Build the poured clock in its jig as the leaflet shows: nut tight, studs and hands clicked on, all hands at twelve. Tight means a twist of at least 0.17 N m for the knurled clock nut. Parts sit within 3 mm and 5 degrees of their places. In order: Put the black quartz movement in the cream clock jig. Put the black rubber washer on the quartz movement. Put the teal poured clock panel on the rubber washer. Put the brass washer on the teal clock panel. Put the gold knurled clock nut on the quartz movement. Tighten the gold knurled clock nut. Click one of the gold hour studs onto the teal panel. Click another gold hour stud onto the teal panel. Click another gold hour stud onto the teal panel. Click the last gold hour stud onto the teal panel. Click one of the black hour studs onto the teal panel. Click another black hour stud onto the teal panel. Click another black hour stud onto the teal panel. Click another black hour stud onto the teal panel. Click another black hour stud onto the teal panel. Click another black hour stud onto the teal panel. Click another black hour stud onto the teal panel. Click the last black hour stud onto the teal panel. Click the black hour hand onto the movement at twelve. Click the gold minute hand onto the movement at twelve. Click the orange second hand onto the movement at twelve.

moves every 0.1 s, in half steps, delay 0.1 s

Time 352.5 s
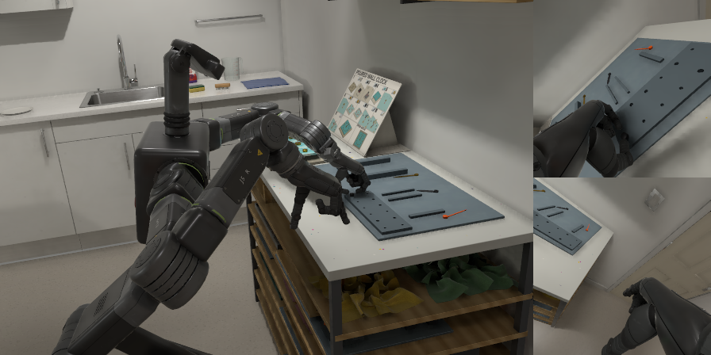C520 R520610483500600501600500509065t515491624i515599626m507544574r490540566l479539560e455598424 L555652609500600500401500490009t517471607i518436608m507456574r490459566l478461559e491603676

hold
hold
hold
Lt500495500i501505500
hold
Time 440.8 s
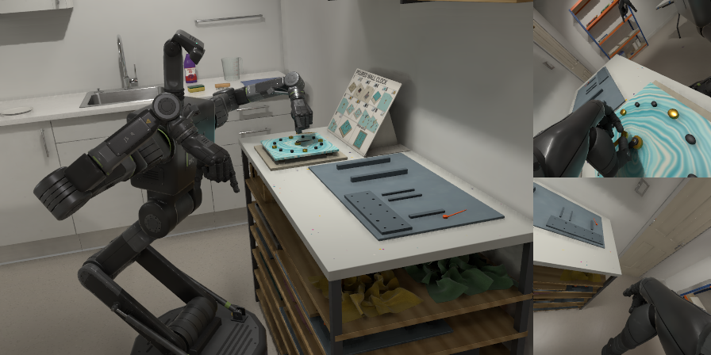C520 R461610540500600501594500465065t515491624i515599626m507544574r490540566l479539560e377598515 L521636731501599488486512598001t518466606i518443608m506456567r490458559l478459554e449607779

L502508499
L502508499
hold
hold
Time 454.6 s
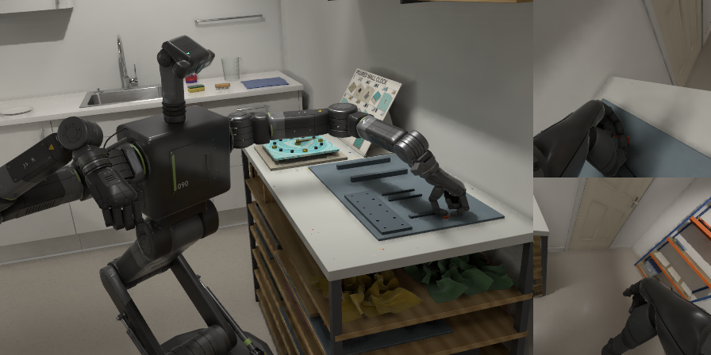C520 R421610485500600501569500428065t515491624i515599626m507544574r490540566l479539560e334598498 L615654565501600500404501528000t517463606i519444607m506456574r490460566l479461559e553601642

L527504494
L523500495
L516498495t500500499
L511496498
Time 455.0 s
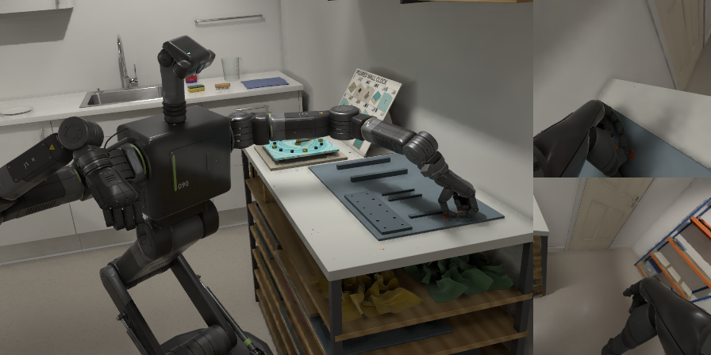C520 R421610485500600501569500428065t515491624i515599626m507544574r490540566l479539560e334598498 L620655564500600500404500528000t518463608i519444607m506456574r490460566l479461559e553602638

L504494500
L500492500
L499488503
L499484503
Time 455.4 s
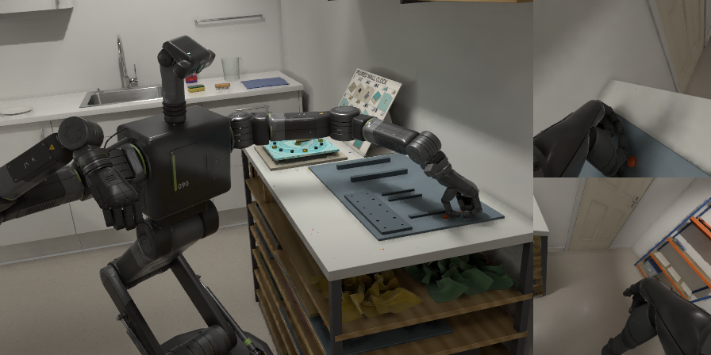C520 R421610485500600501569500428065t515491624i515599626m507544574r490540566l479539560e334598498 L622654563500600500404500528000t518463607i519444607m506456574r490460566l479461559e553602636

L498482501
L498484501
L498490501
hold
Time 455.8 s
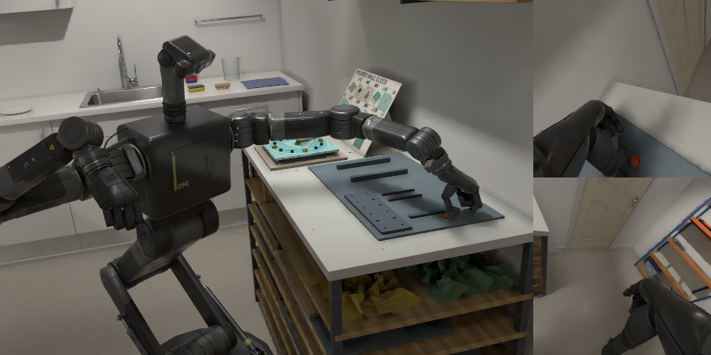C520 R421610485500600501569500428065t515491624i515599626m507544574r490540566l479539560e334598498 L622651563501600500404501528000t518463607i519444607m506456574r490460566l479461559e553601636

hold
L500498500500506500500t500503500i499496501
L500498500499512498500t500508501i499492501
L499498503498520497500
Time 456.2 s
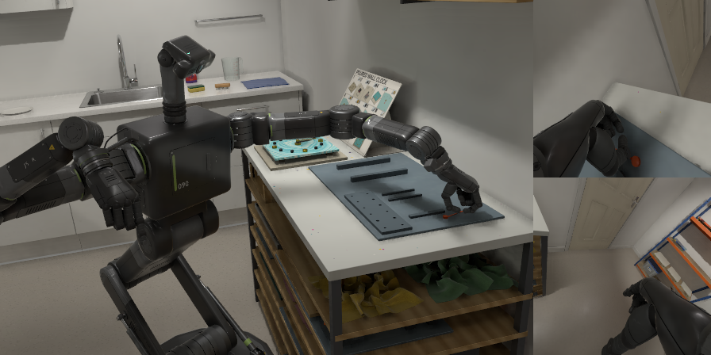C520 R421610485500600501569500428065t515491624i515599626m507544574r490540566l479539560e334598498 L622651563500600500404501530000t518463607i519443608m506456574r490460566l479461559e553601636

L499498503498528497500i499495500e499498520
L499496503498532497500t500502499
L498496501497534495500
L498498501497534495500t500500499
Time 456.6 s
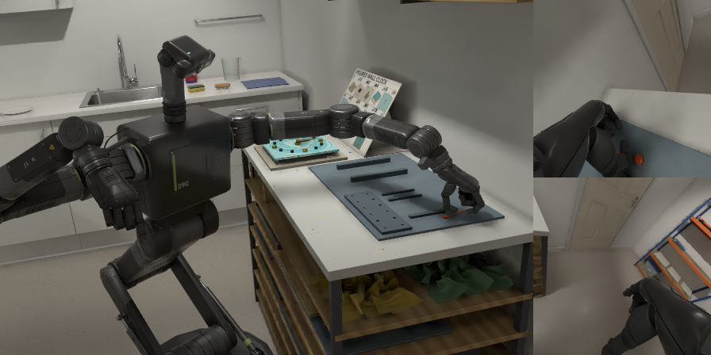C520 R421610485500600501569500428065t515491624i515599626m507544574r490540566l479539560e334598498 L622651563503600498413504549010t517471607i517435608m506456574r490460566l479461559e553601641

L500498500497530495500
L500496500498524497500
L498498501499516498500
L499498503497508499500
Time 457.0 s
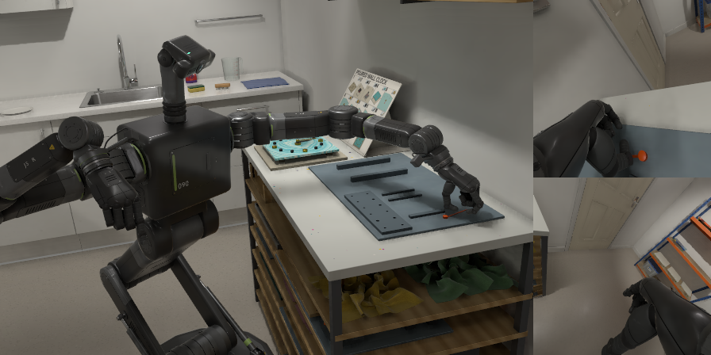C520 R421610485500600501569500428065t515491624i515599626m507544574r490540566l479539560e334598498 L622651563505600496424507565010t517471606i517435608m506456574r490460566l479461559e553602643

hold
hold
hold
L492486503501494502500t500495500i501506500
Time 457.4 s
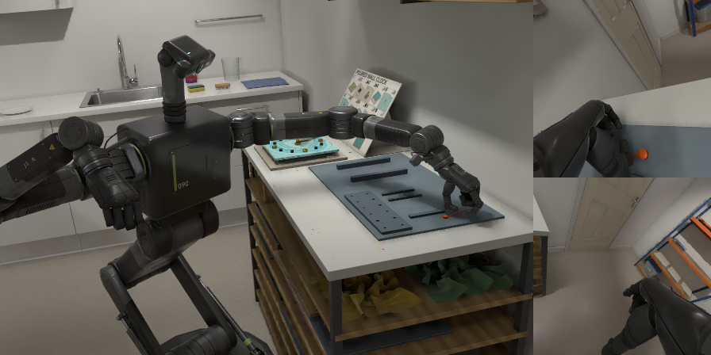C520 R421610485500600501569500428065t515491624i515599626m507544574r490540566l479539560e334598498 L622651563505600494426508567010t517471606i517435608m506456574r490460566l479461559e553603643

L483476504502486503500
L474472507503476505500
L466478510505470504500i500504500
L464486511505468504500t500499500
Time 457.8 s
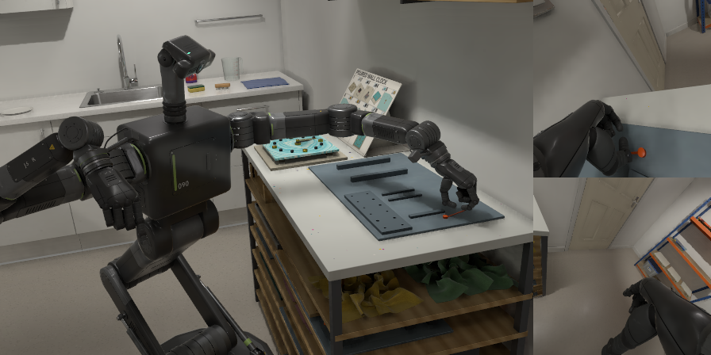C520 R421610485500600501569500428065t515491624i515599626m507544574r490540566l479539560e334598498 L619647564504600496420505560003t518466606i518440608m506456574r490460566l479461559e553601645

L467496512504468507500t500499500e499486506
L477512508502476506500t500499500i500501499e500492500
L488522503501488502500t501498499i501504498r500500499
L495518503501496502500t500499500i500500499r500499500
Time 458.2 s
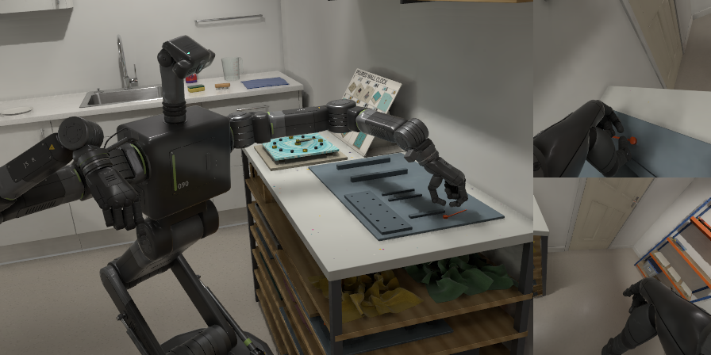C520 R421610485500600501569500428065t515491624i515599626m507544574r490540566l479539560e334598498 L613647566501600499409501541000t517465606i518443608m506456574r490460566l479461559e552598647

L498508501t500499499i500502499r500499500
L500500500500500500500t500499501i500498501r500500501
Lt500499500i500499501
hold
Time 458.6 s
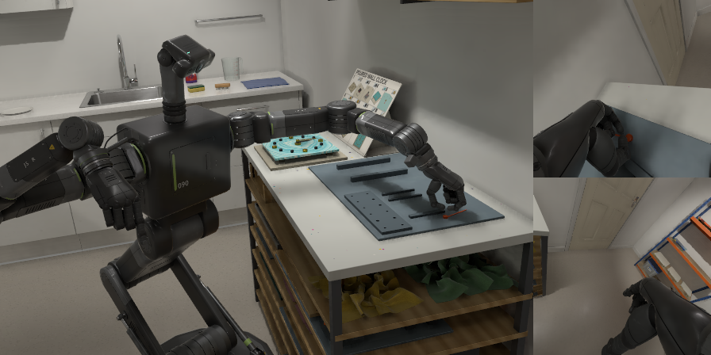C520 R421610485500600501569500428065t515491624i515599626m507544574r490540566l479539560e334598499 L612650566500600500408500540000t518463606i519444607m506456574r490459566l479461559e552599646

L498500501
L498510501
L498522501
L498522501
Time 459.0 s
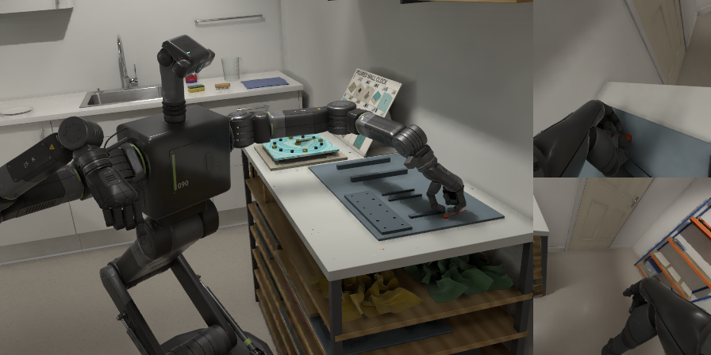C520 R421610485500600501569500428065t515491624i515599626m507544574r490540566l479539560e334598499 L612652566500600500408500540000t518463606i519443608m506456574r490460566l479461559e552600646

L498512501
L498504501
hold
hold
L502502499t500501501
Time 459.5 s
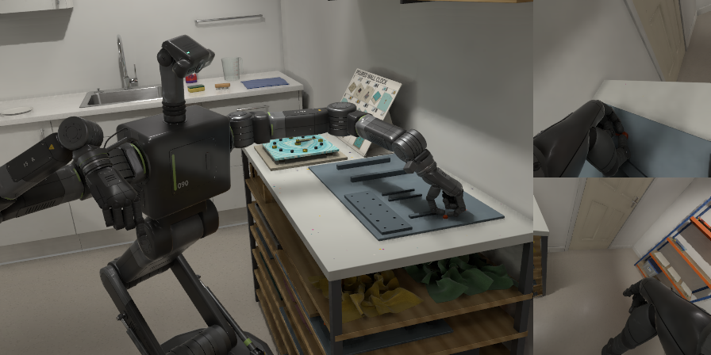C520 R421610485500600501569500428065t515491624i515599626m507544574r490540566l479539560e334598499 L612654566500600500408501540000t518463606i519443608m506456574r490460566l479461559e552601646

L504504495
L510504489
L516504485
L519504481
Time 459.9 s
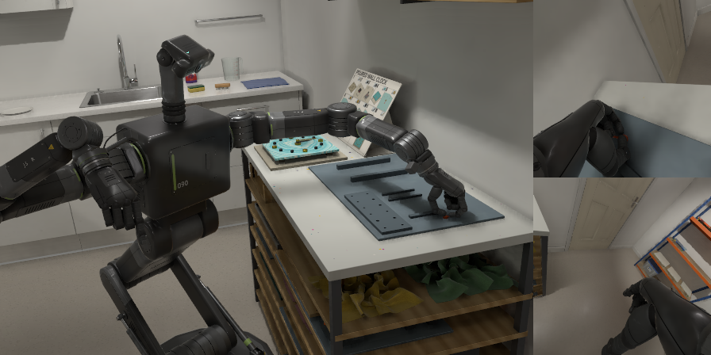C520 R421610485500600501569500428065t515491624i515599626m507544574r490540566l479539560e334598499 L613654565500600500408501540000t517463606i519443608m506456574r490460566l479461559e553601645

L520504480
L519502481
L518498484
L511496488
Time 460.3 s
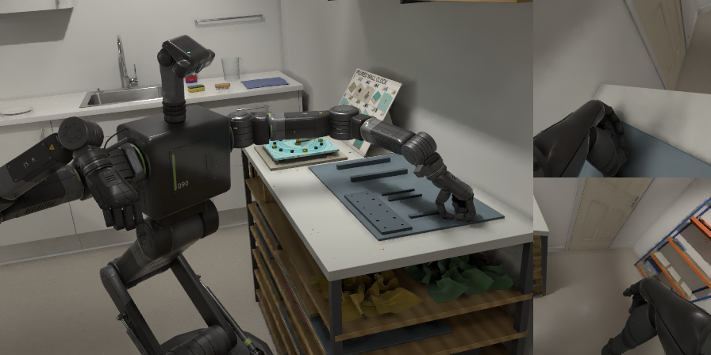C520 R421610485500600501569500428065t515491624i515599626m507544574r490540566l479539560e334598499 L617655560500600500408500540000t518464607i519443608m506456574r490460566l479461559e553602639

L507496493t500499500
L502494496
L500492500
L501488502
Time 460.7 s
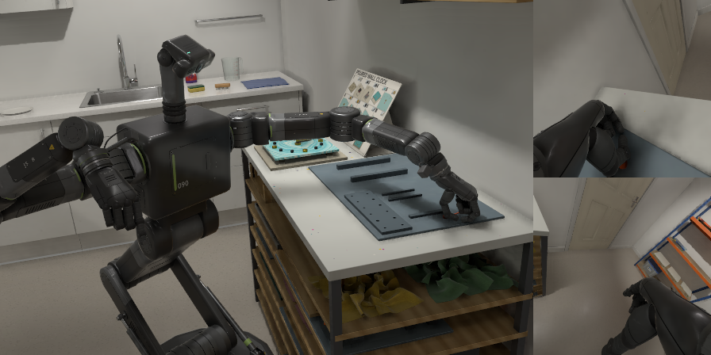C520 R421610485500600501569500428065t515491624i515599626m507544574r490540566l479539560e334598499 L619654559500600500408500540000t518463607i519443608m506456574r490460566l479461559e553602635

L499486503
L498484501
L498484501
L498488501
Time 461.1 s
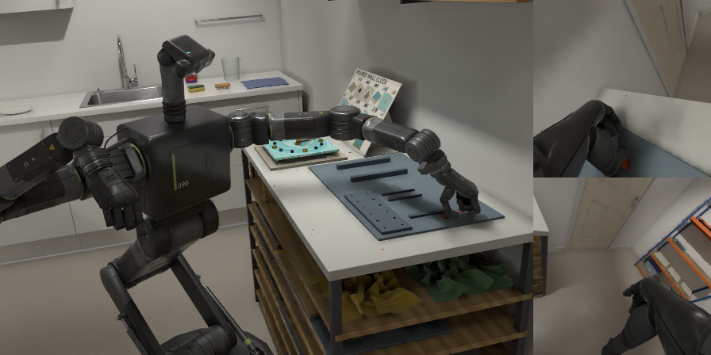C520 R421610485500600501569500428065t515491624i515599626m507544574r490540566l479539560e334598499 L619652559500600500408500540000t518463607i519443608m506456574r490460566l479461559e553601635

hold
hold
hold
L499498503499506498500t500506500i499494500
L499498503499512498500t500508500i499492500
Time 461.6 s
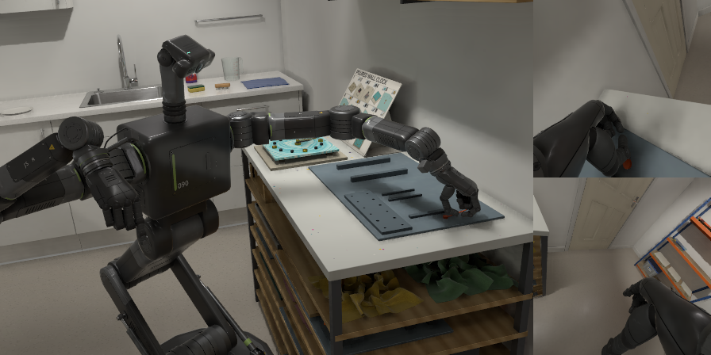C520 R421610485500600501569500428065t515491624i515599626m507544574r490540566l479539560e334598499 L619651559500600500408501540000t518463607i519443608m506456574r490460566l479461559e553601635

L499498503498520497500
L500496500497528495500
L500496500496532493500e500500519
L500496500496530493500
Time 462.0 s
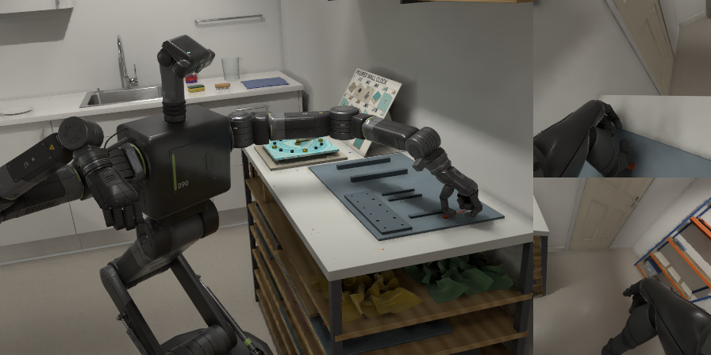C520 R421610485500600501569500428065t515491624i515599626m507544574r490540566l479539560e334598499 L619651559503600498416504555009t518470607i518435608m506456574r490460566l479461559e553602638

L498496501497524495500
L498496501496516498500
L499498503497508499500
hold
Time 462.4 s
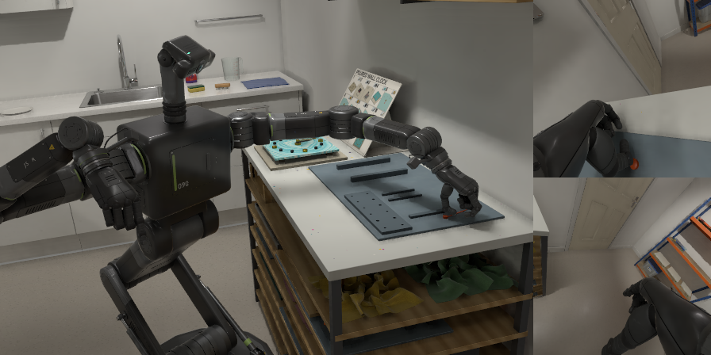C520 R421610485500600501569500428065t515491624i515599626m507544574r490540566l479539560e334598498 L619651558505600495426508567010t518470607i518435608m506456574r490460566l479461559e553602641

hold
hold
L495498503500494500500
L491498508500486500500
L487498513501476502500
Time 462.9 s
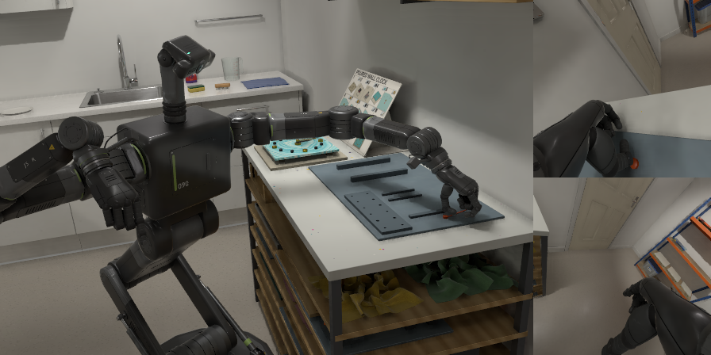C520 R421610485500600501569500428065t515491624i515599626m507544574r490540566l479539560e334598498 L619651559505600495425508566010t518470607i518435608m506456574r490460566l479461559e553602642

L485498517501468502500
L481496519502464499500
L481496519502462499500
L481498519500462500500
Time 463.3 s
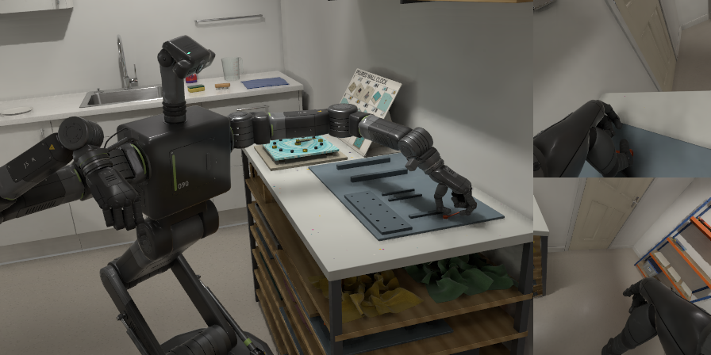C520 R421610485500600501569500428065t515491624i515599626m507544574r490540566l479539560e334598498 L616651562506600496413507549010t518470607i518435608m506456574r490460566l479461559e553601645

L483498518500464500500
L485498514501472502500
L489498509501480502500e502492492
L496498505500490500500
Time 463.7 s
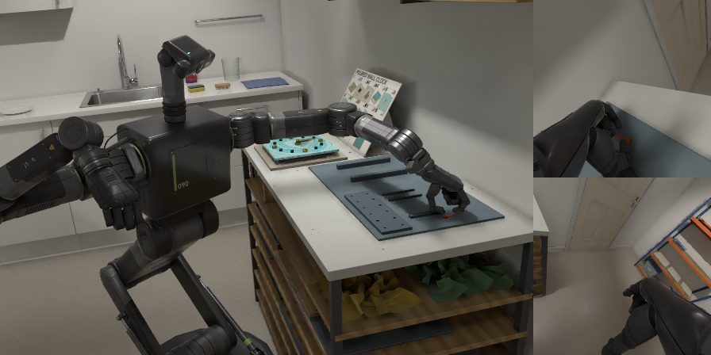C520 R421610485500600501569500428065t515491624i515599626m507544574r490540566l479539560e334598498 L613651566507600498404507525010t518470607i518435608m506456574r490460566l479461559e553601645

hold
hold
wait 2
L498504501500496500500
L497512502500492500500
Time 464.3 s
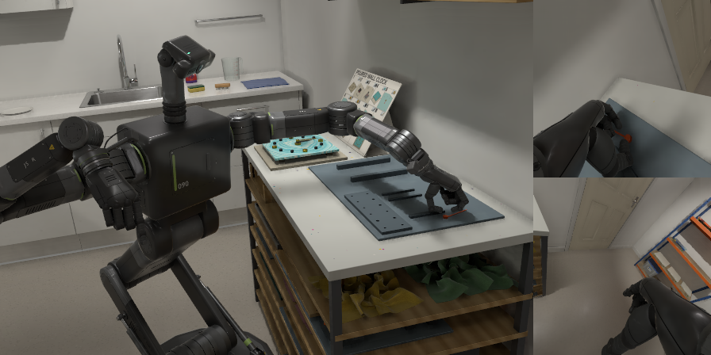C520 R421610485500600501569500428065t515491624i515599626m507544574r490540566l479539560e334598498 L612651566507600498402507521010t518470607i518435608m506456574r490460566l479461559e553600645

L497518502500492500500
L498520501500494500500
L498516501
L498510501
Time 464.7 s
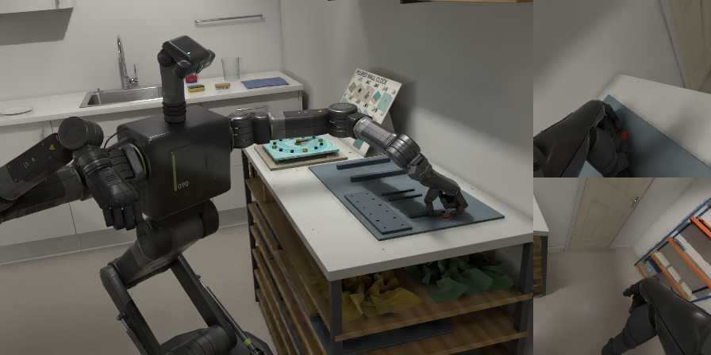C520 R421610485500600501569500428065t515491624i515599626m507544574r490540566l479539560e334598498 L612654566507600499402507516010t518470607i518435608m506456574r490460566l479461559e553601644

hold
hold
hold
Lt500496501i500505500
hold
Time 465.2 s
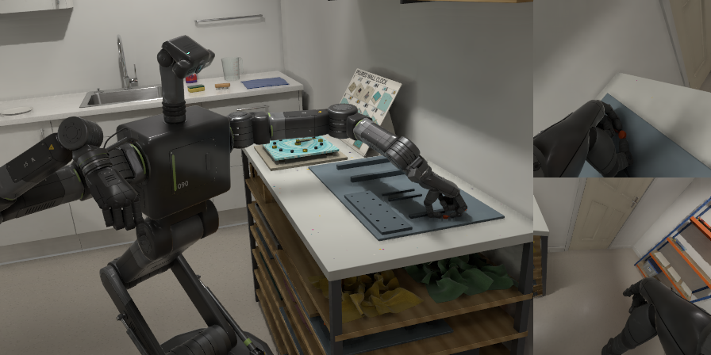C520 R421610485500600501569500428065t515491624i515599626m507544574r490540566l479539560e334598498 L612655566507600499401507516009t517470606i518435608m506456574r490460566l479461559e553602644

Li500505500
Li501506500
L504504502t501497500i501506500
Lt500499500i500501499
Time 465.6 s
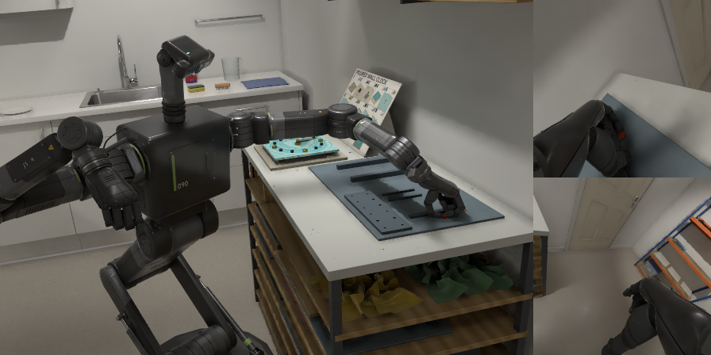C520 R421610485500600501569500428065t515491624i515599626m507544574r490540566l479539560e334598498 L612655566507600499401507516003t517468607i518442609m506456574r490460566l479461559e553602644

Lt500499499i500501498r500500499
Lt501496498i501503497m500500498r500500497l500499498
Lt501495497i501506497m500500497l501500497
Lm500500497r500500497
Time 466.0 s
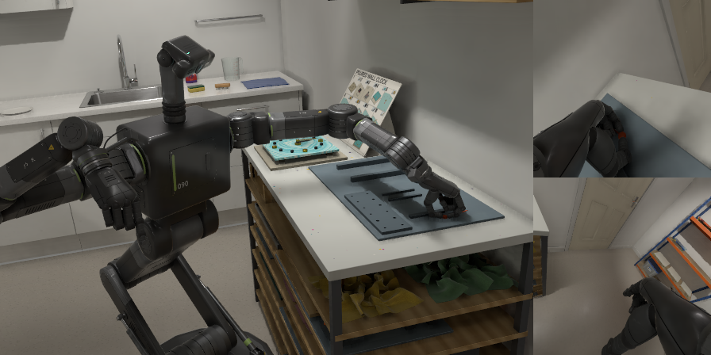C520 R421610485500600501569500428065t515491624i515599626m507544574r490540566l479539560e334598498 L612655566507600499401507516002t517467606i519442607m507456573r490460565l479461558e553602643

Lt501495498i501507498m500500497r500500497l501500498
L501498502m500500497r500500497l500500498
L501494502m500500497r500500497l500500498
L501488502i501506497m500500497r500500497l500500498
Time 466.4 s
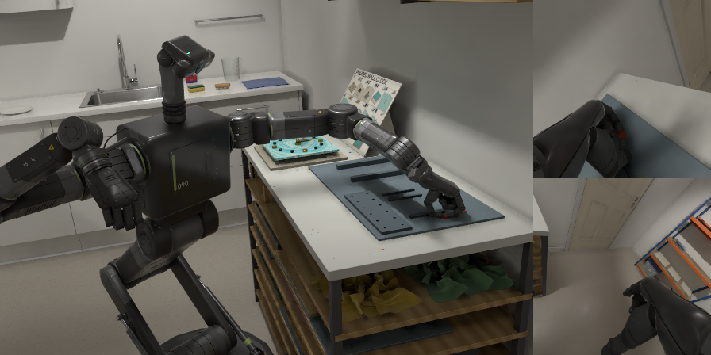C520 R421610485500600501569500428065t515491624i515599626m507544574r490540566l479539560e334598498 L612655566507600499401507516002t518467606i519443608m507456569r490460561l479461555e553602643

L499482503
L499480503m500500497r500499497l500499498
L498474501
L498466501m500500497l500499498
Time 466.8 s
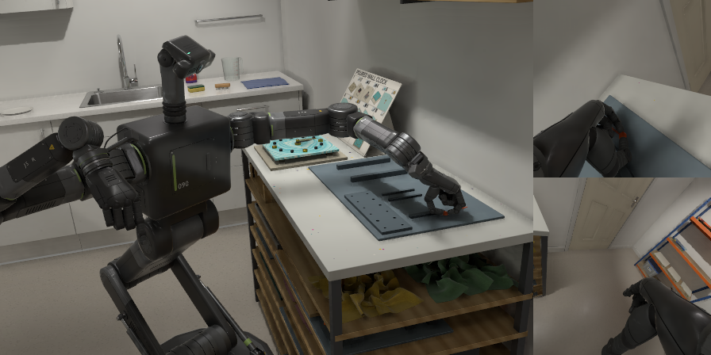C520 R421610485500600501569500428065t515491624i515599626m507544574r490540566l479539560e334598498 L612652566507600499401507515002t518467607i519443608m507456566r490460558l479460553e553601644

L498452501
L498438501m500499498r499499499l500499499e498472501
L500434500
L500444500
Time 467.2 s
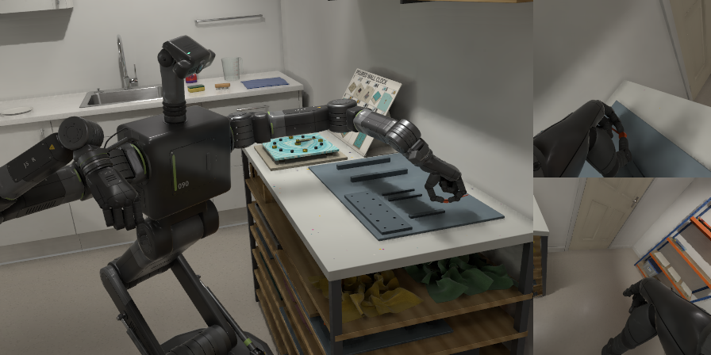C520 R421610485500600501569500428065t515491624i515599626m507544574r490540566l479539560e334598498 L612641566507600499401507516002t518467607i519443608m507455563r490459557l478459551e553597644

L498464501r500498499
hold
hold
hold
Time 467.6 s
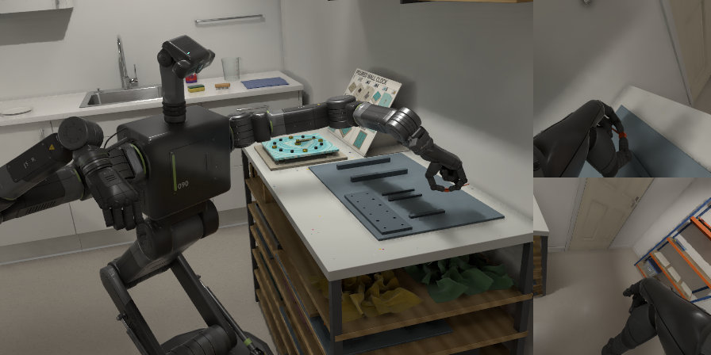C520 R421610485500600501569500428065t515491624i515599626m507544574r490540566l479539560e334598498 L612635566507600499401507516003t518467607i519443608m507455563r490457556l478459551e552594644

hold
B500500501
B498500507
B496499519
B493499533
B490499545
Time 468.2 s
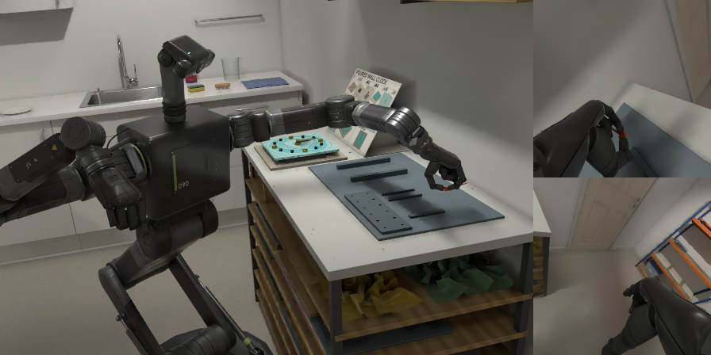C520 R424610485500600501571500430065t515491624i515599626m507544574r490540566l479539560e336598497 L612636571507600499401507513003t518467607i519443608m507455563r490457556l478459551e551594647

B488498556
B486497565
B485497570
B484497574
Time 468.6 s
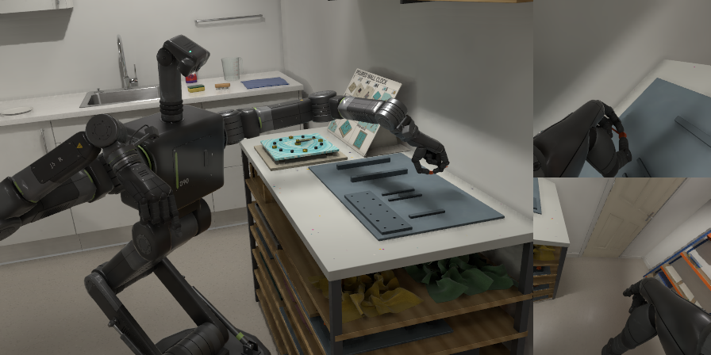C520 R439610490500600501582500442065t515491624i515599626m507544574r490540566l479539560e351598487 L611635606507600500400507497003t518467607i519443608m507455563r490457556l478459551e538594671

B484497574
B484497571
B485498566
B487498558
